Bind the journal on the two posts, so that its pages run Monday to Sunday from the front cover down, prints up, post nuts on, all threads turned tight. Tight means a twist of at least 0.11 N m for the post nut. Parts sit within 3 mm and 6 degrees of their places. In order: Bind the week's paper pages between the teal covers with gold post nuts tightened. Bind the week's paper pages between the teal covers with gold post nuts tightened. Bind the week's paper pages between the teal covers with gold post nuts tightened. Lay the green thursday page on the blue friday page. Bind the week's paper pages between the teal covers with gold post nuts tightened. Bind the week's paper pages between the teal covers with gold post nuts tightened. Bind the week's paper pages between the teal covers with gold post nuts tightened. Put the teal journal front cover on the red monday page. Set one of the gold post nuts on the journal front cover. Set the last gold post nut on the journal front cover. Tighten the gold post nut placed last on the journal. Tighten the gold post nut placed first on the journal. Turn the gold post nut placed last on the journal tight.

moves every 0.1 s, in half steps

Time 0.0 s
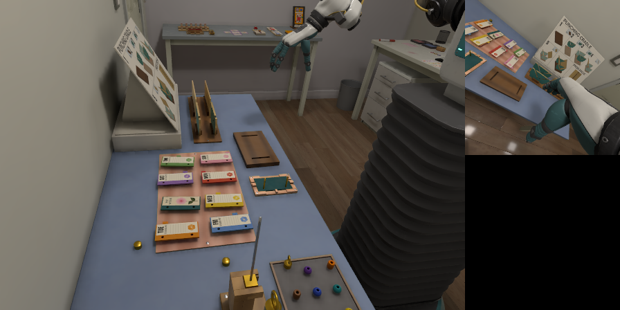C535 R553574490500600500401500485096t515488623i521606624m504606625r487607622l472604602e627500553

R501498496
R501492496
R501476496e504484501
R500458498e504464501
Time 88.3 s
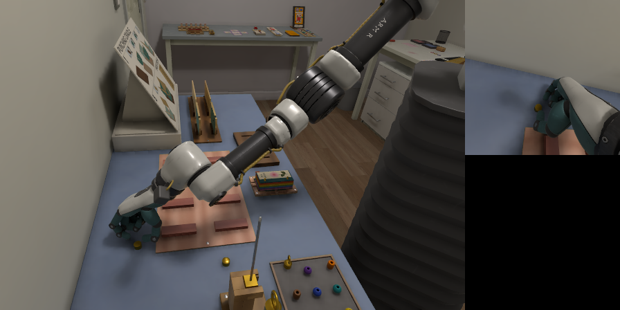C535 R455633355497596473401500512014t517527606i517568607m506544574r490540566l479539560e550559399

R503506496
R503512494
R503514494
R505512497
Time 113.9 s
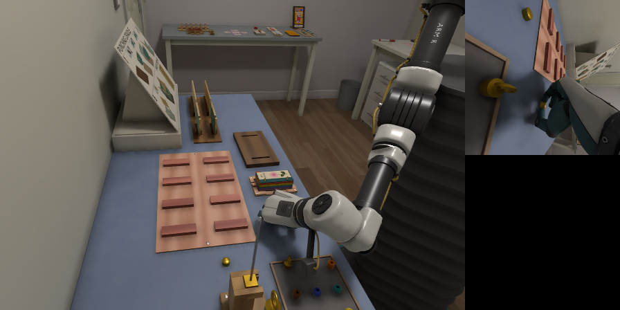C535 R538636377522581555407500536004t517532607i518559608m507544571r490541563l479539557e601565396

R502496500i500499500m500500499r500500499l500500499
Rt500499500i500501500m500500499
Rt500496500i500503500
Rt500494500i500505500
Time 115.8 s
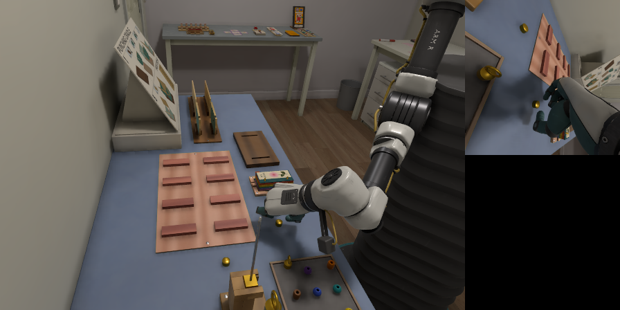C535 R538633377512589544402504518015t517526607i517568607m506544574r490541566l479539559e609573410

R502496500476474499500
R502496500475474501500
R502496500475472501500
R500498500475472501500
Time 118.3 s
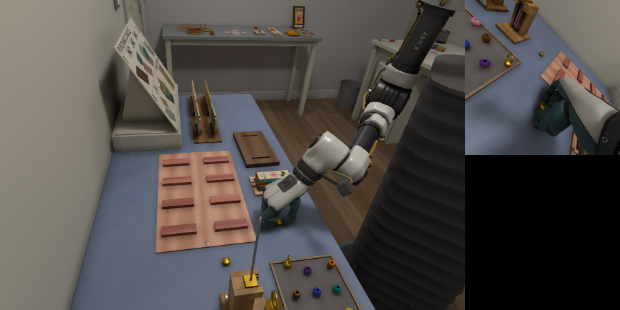C535 R537637375500600500407500464008t517530606i518564608m506544574r490541566l479539559e615577442

Ri500495500
hold
Rt500502500i500498500
Rt500499499
R502496500t501501498i501497498m500500498r500500498l500500499
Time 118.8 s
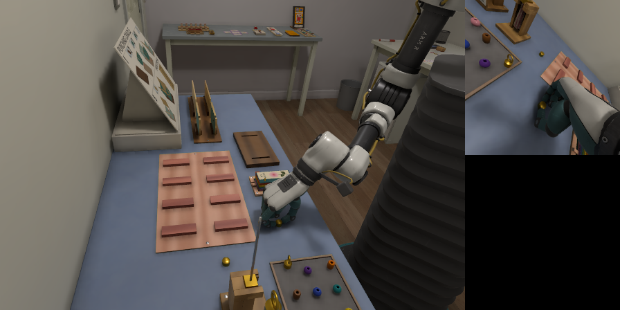C535 R537637375500600500407500464006t517531607i518561608m506544574r490541566l479539559e615577442

R502484502t501501499m500500497r500500497l500500497
R501470504i500498500m500500497
R499452506i500498500m500500497r500500497l501500498
R497440514500496500500m500500497l500501498
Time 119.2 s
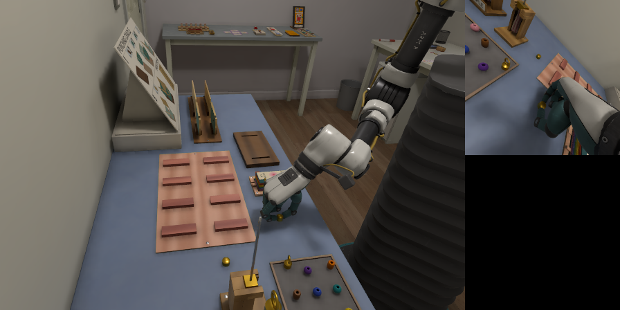C535 R537632376500600500407499464005t518532606i518560608m507544571r490541563l479539557e614576444

R491436535500488500500t499502500i500497499r500501498
R486442560502478500500
R482464580502472500500
R483486588500472498500
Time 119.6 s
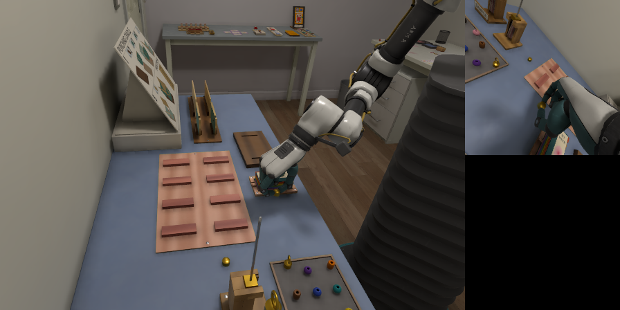C535 R534621388499600500412499452005t517532607i518560608m507544569r490542561l478540555e605570463

R484496582500478498500
R485500568500486500500
R488502549500492500500
R493502535
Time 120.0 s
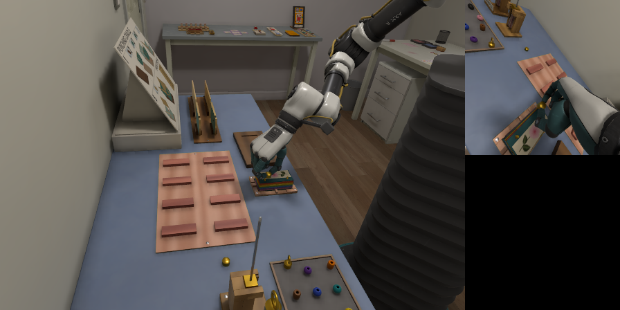C535 R530621404500600500419500441005t517532607i518560608m507544569r490542561l478540555e594554483

R497500518
hold
hold
hold
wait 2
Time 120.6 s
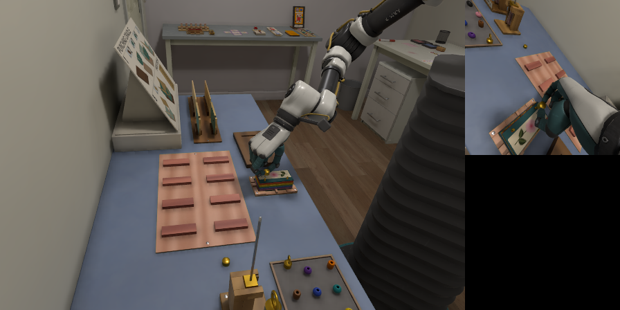C535 R530621406500600500419500441005t517532607i518560608m507544569r490542561l478540555e592551485

R499498496
hold
hold
hold
R502506500
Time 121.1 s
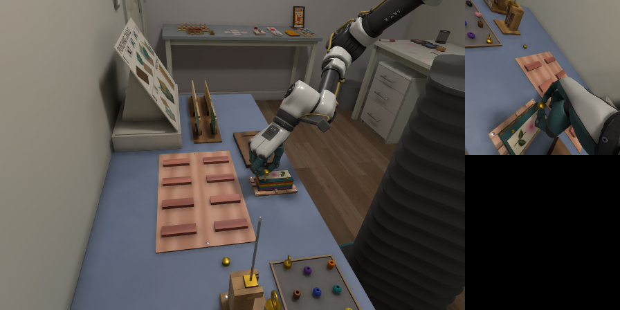C535 R529621406500600500419500441005t517532607i518560608m507544569r490542561l478540555e592551485

R500514500
R500514500
R500510498
R500506498
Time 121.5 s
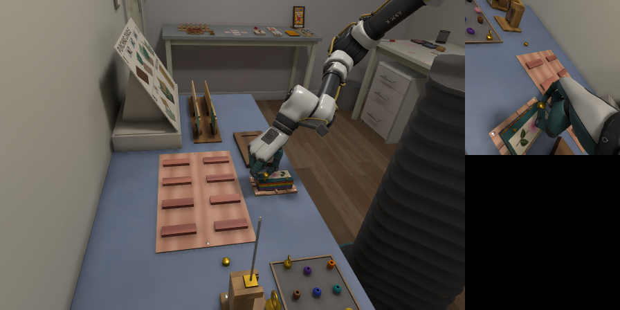C535 R529625406500600500419500441005t517532607i518560608m507544569r490542561l478540555e594554483

R500502498
R500500498
hold
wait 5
R498498498
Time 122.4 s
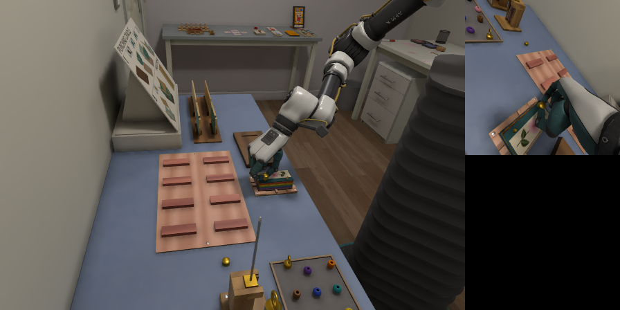C535 R529625406500600500419500441005t517532607i518560608m507544569r490542561l478540555e595554483

R498500498
R500500498
R502500498
R502500498
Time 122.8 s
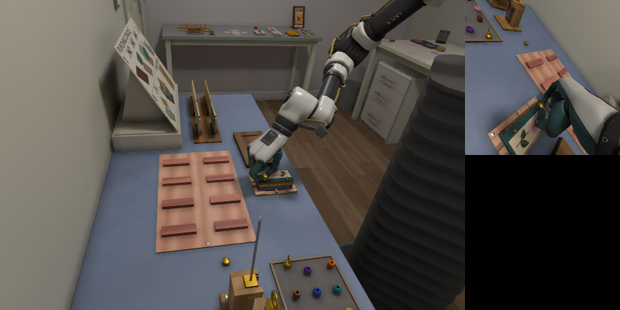C535 R529626406500600500419500441004t517532607i518560608m507544569r490542561l478540555e595555483

hold
R500500498
hold
hold
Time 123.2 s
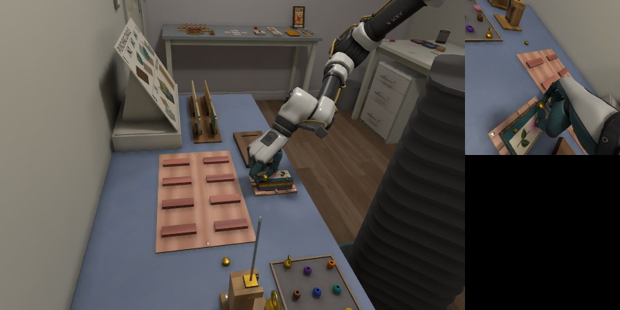C535 R529626406500600500419500441004t517532607i518560608m507544569r490542561l478540555e595555482

Rt501502499m500500499r500500499
R503500496
hold
R500500498
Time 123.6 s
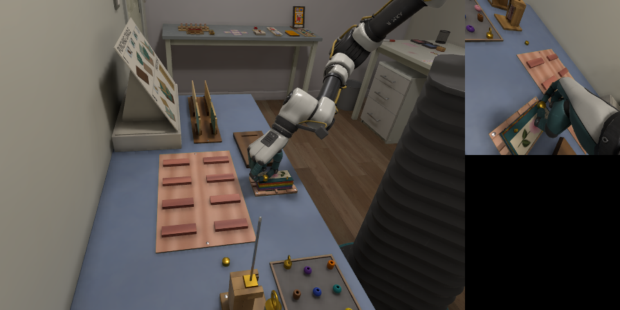C535 R529626406500600500419500441004t518532607i518560608m507544568r490541560l478540555e596555482

R500500498
R500500498
hold
hold
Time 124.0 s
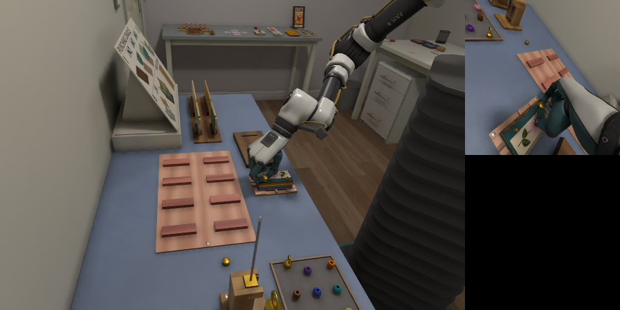C535 R529627406500600500419500441004t518532607i518560608m507544568r490541560l478540555e596556482

hold
Rt500501500i500499500
Rt500499500i500501500
R500494498t500496500i500503500
R500480498t500495500i500505500
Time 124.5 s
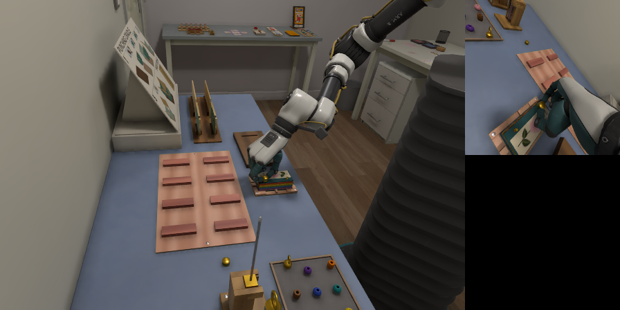C535 R529626406500600500419500441007t518530607i518561608m507544568r490541560l478540555e595555482

R500464492t499494501i499507499m500500503r500500502l500500502
R491458472t499498500m500500505l501499503
R479462449i499502499m500500505
R468478424500502500500r500500502l500499502
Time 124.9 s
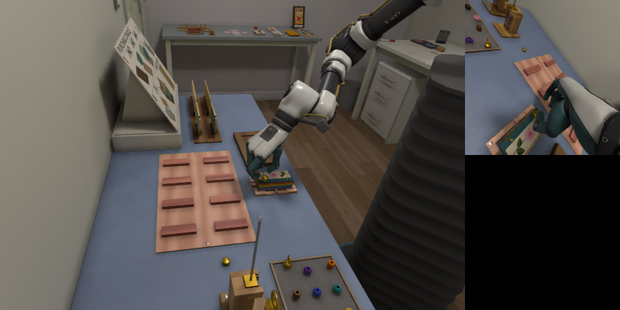C535 R527619401500600500419500441014t517526607i517568607m507543572r490541562l479539558e592555480

R463492407500504500500m500500502l500500502
R461498399500504500500r499500502
R460500400500504500500
R460500400500506500500r500499501
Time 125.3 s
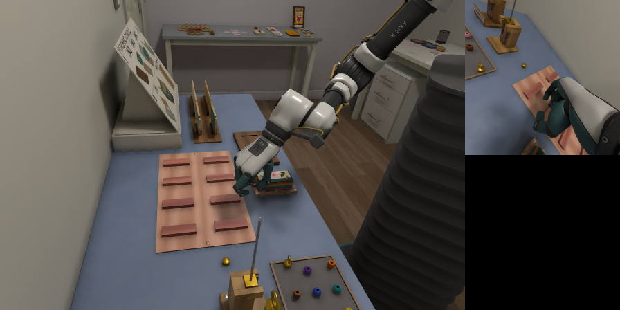C535 R519619381500600500417500443014t517526607i517568607m507543574r490541564l479539559e592568455

R461498399r500499501
R460498400500504502500
R460500402500506502500r500500501
R463506407r500500501
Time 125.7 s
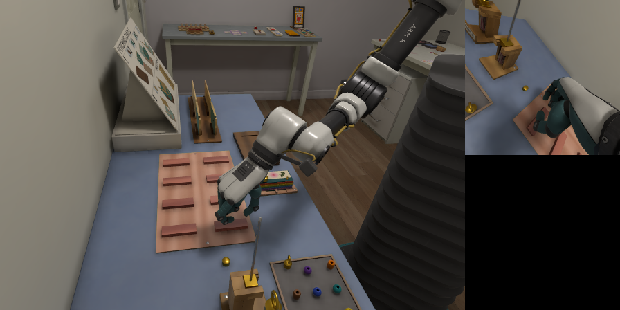C535 R510619359501600500415500447014t517526607i517568607m507543574r490540565l479539560e589570426

R468518416500504502500
R477538442
R489554471500502502500
R498552491
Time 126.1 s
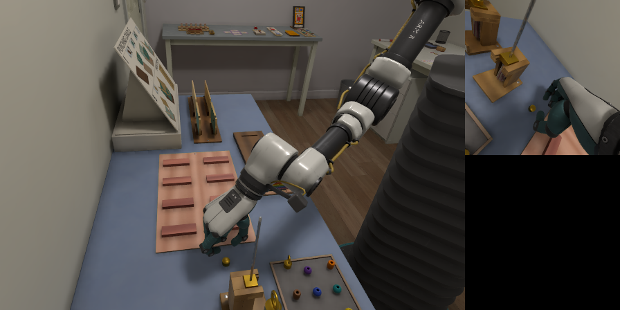C535 R504628346501600500415501448014t517526607i517568607m507543574r490540566l479539560e586564409

R501534496
R500516498
R500502500
hold
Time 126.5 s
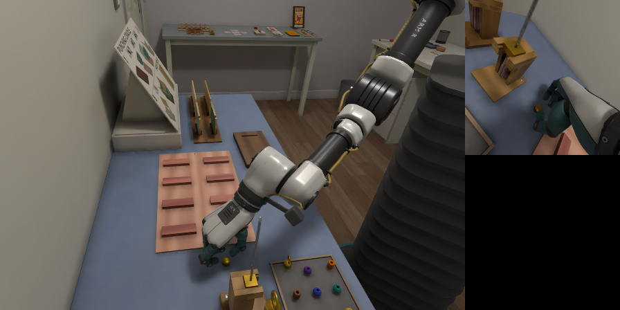C535 R504633345500600500414500448014t517526607i517568607m507543574r490540566l479539560e586563406

hold
hold
hold
R504494503
R503494505
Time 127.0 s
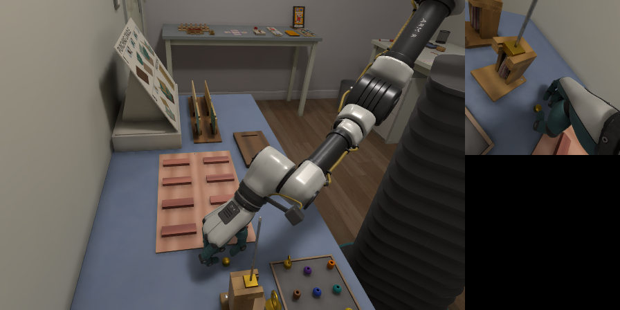C535 R504633346500600500414500448014t517526607i517568607m507543574r490540566l479539560e586563406

hold
hold
hold
R504506501
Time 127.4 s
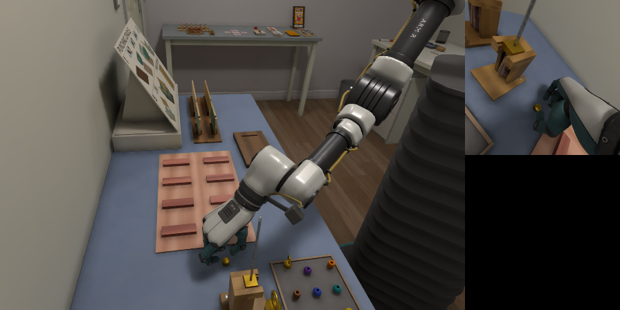C535 R504633346500600500414500448014t517526607i517568607m507543574r490540566l479539560e586563407

R504516499
R504520499
R504514499
R504506501
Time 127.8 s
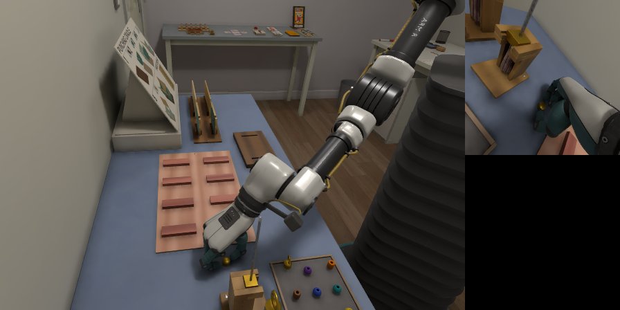C535 R504637346500600500414500448014t517526607i517568607m507543574r490540566l479539560e585563405

hold
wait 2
Rt500505500i500495501
hold
Ri501495500
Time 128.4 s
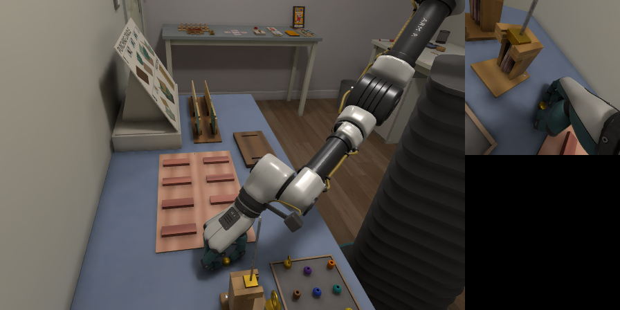C535 R504637346500600500414500448009t517530607i517564608m507543574r490540566l479539560e585562405

Ri501496500
Rt500501500
Rt500502500
Rt501499499i500498499
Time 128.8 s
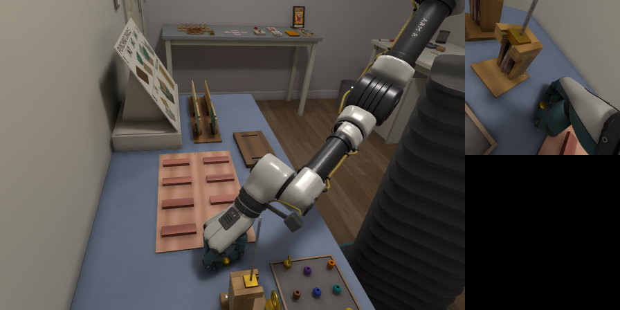C535 R504637346500600500414500448005t517532607i518561608m507543574r490540566l479539560e585562405

Rt501502498i501496498m500500498r500500498l500500498
Ri501495497m500500497r500500497l501500497
Rt500505498i500495498m500500497r500500497
Rm500500497r500500497l501501497
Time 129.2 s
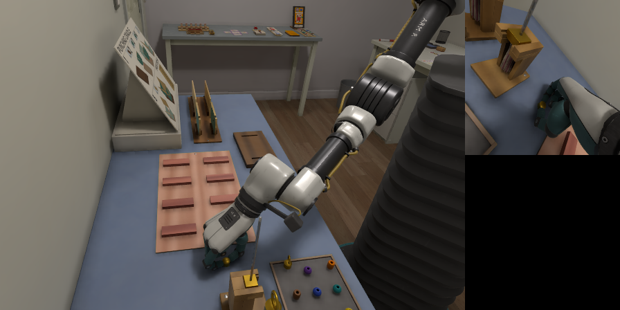C535 R504637346500600500414500448004t518532606i518559607m507543571r490540563l479539557e585562405

Rm500500497r500500497
Ri501495498m500500497r500500497l500500498
Rm500500497r500500497l500500498
Rt500502499i501496498m500500497l500500498
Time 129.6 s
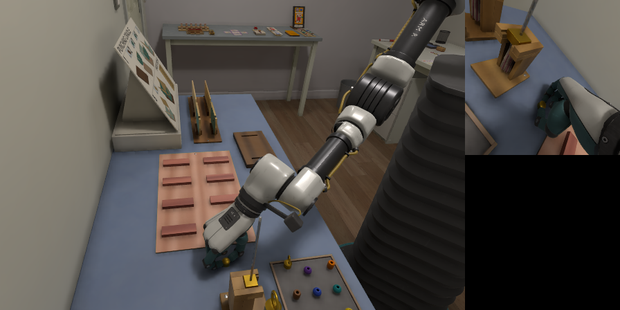C535 R504637346500600500414500448003t518533606i518559608m507544567r490540560l479540554e585562405

Rt500500499i501497499m500501498r500501499l500501499
R504488501m500501500r500502500
R506476503i500497499m500500501r500501501l500500501
R507458507t500501500m500500502
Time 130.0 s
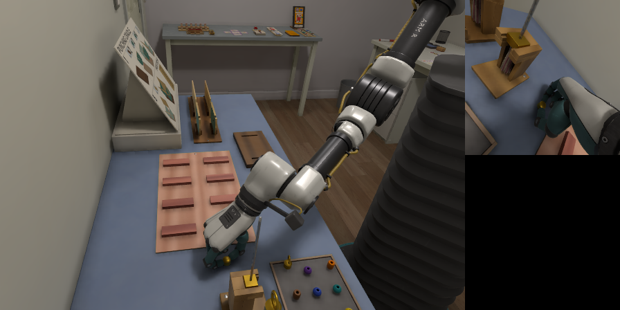C535 R505635346500600500414500448005t518532606i519560608m507544566r490542559l478541553e586563406

R508442510
R514432521
R528434542
R543452563500498498500
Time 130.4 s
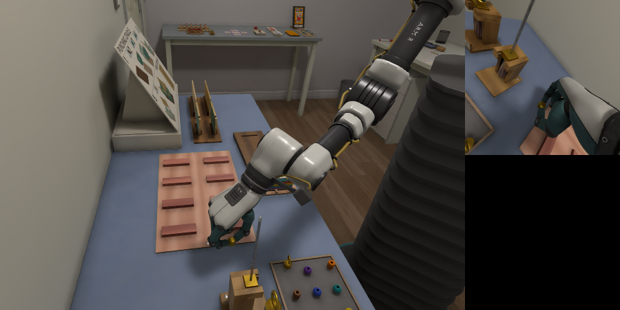C535 R508623351500600500414499448005t518532607i518560608m507544568r490541560l478540554e589568416

R554474578
R557492585500496500500
R558498587500494500500
R558498587500494500500i501496498
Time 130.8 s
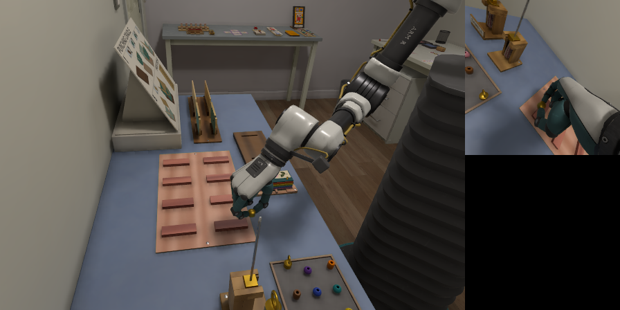C535 R519620368499600500416499446005t518532607i518560608m507544568r490541560l478540554e596572439

R559498585500496498500t499501499
R559498585500496498500
R557498585500494500500
R557500585500494500500
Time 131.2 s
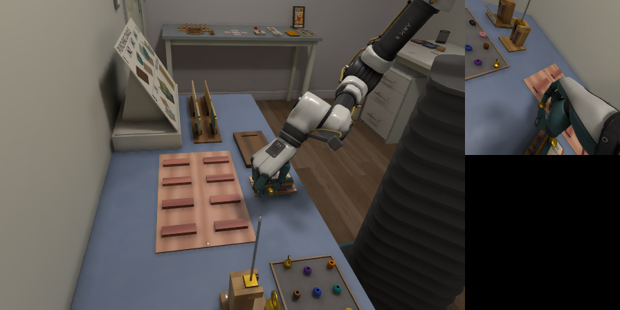C535 R531620387499600500418499443004t517532606i518559608m507544568r490541560l478540554e601568465

R555498582
R552500576502498498500
R545500564
R535502550
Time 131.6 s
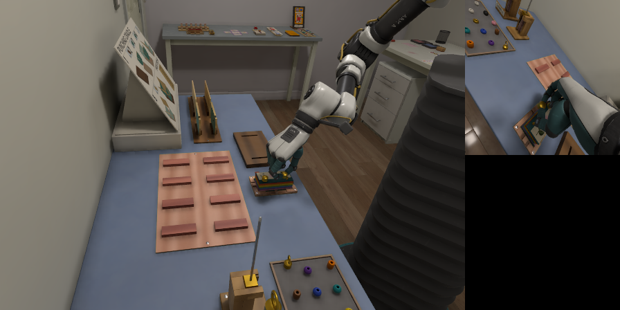C535 R542620404500600500419500441004t517532606i518559608m507544568r490541560l478540554e603556485

R526504536
R515504519
Rr500500501l501500501
R502498500
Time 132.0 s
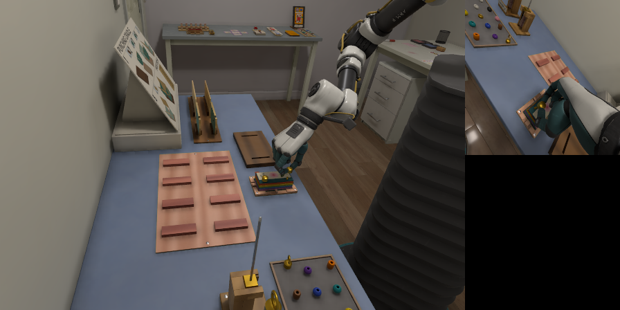C535 R545621409500600500419500441004t517532606i518559608m507544568r490541560l479540554e604551491

R500498498
hold
R500504498
R498512498
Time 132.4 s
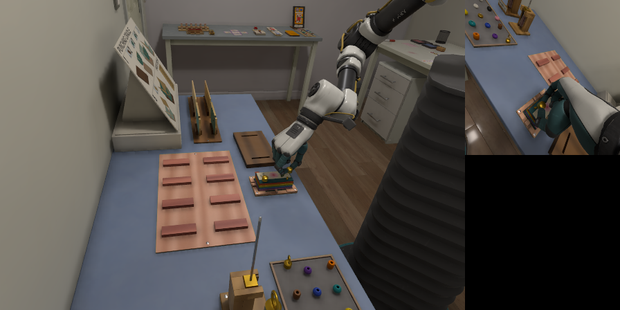C535 R545621409500600500419500441004t517532606i518559608m507544568r490541561l479540555e604551491

R498516498
R499512496
R501508496
R500506498
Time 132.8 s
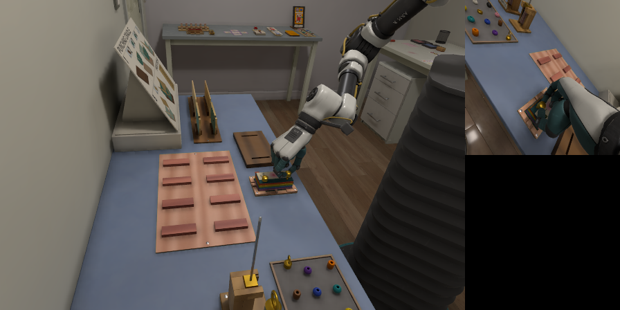C535 R545624409500600500419500442004t517532606i518559608m507544568r490541561l479540555e606554489

R500502498
hold
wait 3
R501498496
R501500494
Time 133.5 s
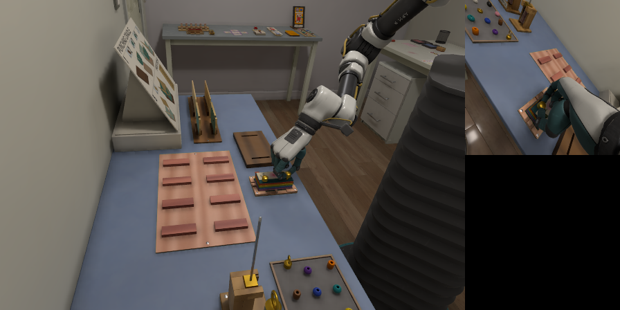C535 R545625409500600500419500441004t517532606i518559608m507544568r490541561l479540555e606554488

hold
hold
hold
hold
R500498500
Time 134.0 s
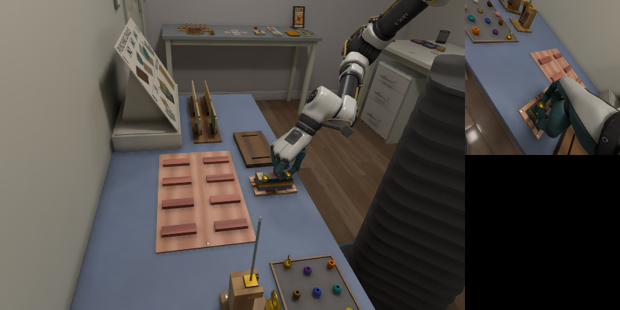C535 R545625409500600500419500441004t517532606i518559608m507544568r490541561l479540555e607555488

hold
hold
R500498498
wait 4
R502498498
R502500498
R500502498
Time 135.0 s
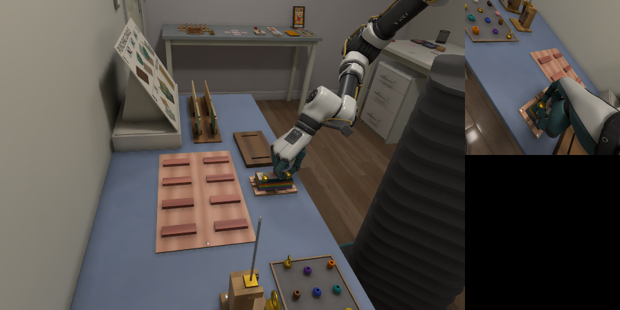C535 R545626409500600500419500441004t517532606i518559608m507544568r490541561l479540555e607554488

hold
hold
hold
R501500496
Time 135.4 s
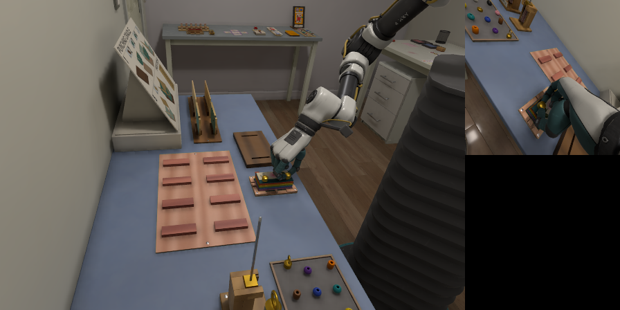C535 R545626409500600500419500441004t517532606i518559608m507544568r490541561l479540555e607555488

hold
R503502496
hold
R500500498
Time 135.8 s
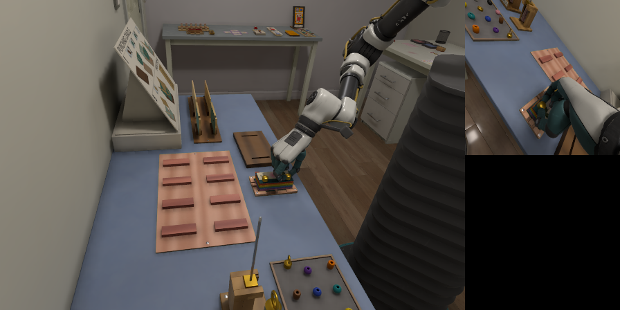C535 R545627409500600500419500442004t517532606i518559608m507544568r490541561l479540555e608555487

hold
hold
hold
Ri500498499
R499498496t500501500i500499500
